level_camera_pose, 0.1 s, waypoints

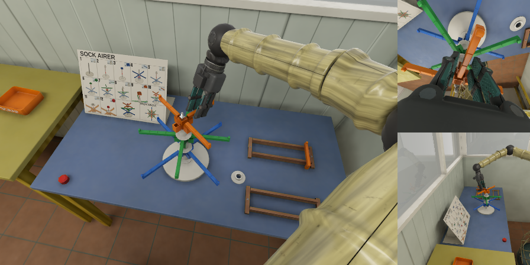R 0 529 488, -31 91 -26, 64 0 -77, 30. Camera 1552, 1 80 59, 100 -1 0
R500632372469591474564500423030

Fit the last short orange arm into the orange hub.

R505625375469592475564500423030
